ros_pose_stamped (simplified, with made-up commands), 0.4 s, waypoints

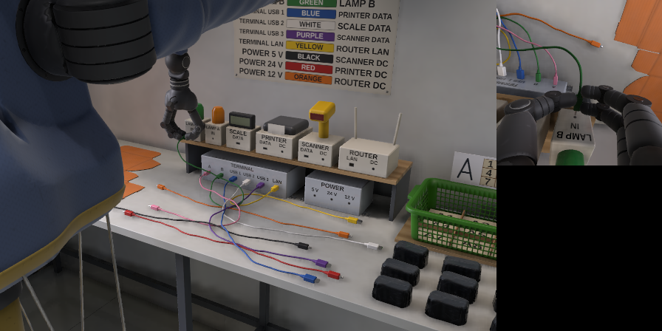R 823 106 157, 12 3 -99, -3 100 3, 4, tips 0 -15 159, 15 12 160, -15 12 161. Base. Camera -550 -763 662, 85 39 -35, 42 -91 0
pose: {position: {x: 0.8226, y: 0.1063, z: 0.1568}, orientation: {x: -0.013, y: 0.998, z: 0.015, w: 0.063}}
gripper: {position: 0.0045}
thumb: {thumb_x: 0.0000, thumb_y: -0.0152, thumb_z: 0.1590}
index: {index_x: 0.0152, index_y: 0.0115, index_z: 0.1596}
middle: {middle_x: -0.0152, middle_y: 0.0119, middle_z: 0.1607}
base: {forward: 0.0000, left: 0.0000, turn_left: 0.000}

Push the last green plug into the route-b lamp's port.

pose: {position: {x: 0.8320, y: 0.1057, z: 0.1533}, orientation: {x: -0.017, y: 0.998, z: 0.016, w: 0.062}}
gripper: {position: 0.0000}
thumb: {thumb_x: 0.0000, thumb_y: -0.0051, thumb_z: 0.1529}
index: {index_x: 0.0152, index_y: 0.0043, index_z: 0.1564}
middle: {middle_x: -0.0152, middle_y: 0.0019, middle_z: 0.1557}
